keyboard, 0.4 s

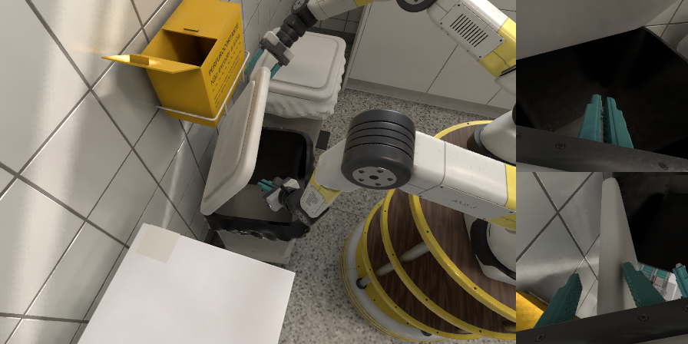R -31 687 767, -65 55 -52, 74 62 -26, 59. L -6 892 462, -50 62 60, 77 0 64, 7. Camera 1588, -2 87 50, 100 3 0

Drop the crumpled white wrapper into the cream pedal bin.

R> a1 x1 L> d3 f33 w36 e4 z2
